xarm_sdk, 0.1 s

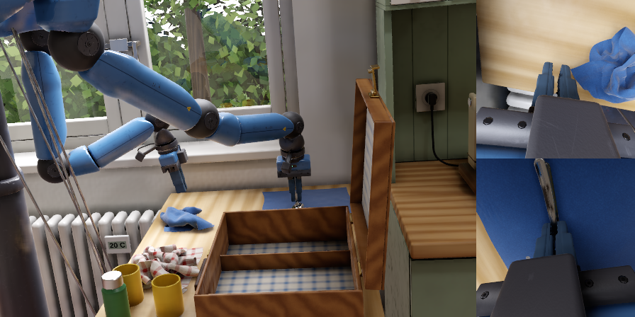R 672 -52 27, 6 9 -99, 84 -55 0, 7. L 396 161 64, 18 -3 -98, -54 -84 -7, 10. Base. Camera -185 -1514 659, 41 87 -28, 89 -45 -10
right.set_servo_cartesian([671.7, -51.8, 27.3, 179.9, -6.1, 56.8])
right.set_gripper_position(64)
left.set_servo_cartesian([396.1, 160.7, 64.0, -175.7, -9.9, -33.2])
left.set_gripper_position(89)
base.move(0.0, 0.0, 0.0)

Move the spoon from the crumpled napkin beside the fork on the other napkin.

right.set_servo_cartesian([671.8, -51.8, 25.4, 179.9, -6.1, 56.8])
right.set_gripper_position(2)
left.set_servo_cartesian([395.9, 160.7, 64.1, -175.7, -9.9, -33.2])
left.set_gripper_position(90)
base.move(0.0, -0.1, 0.0)
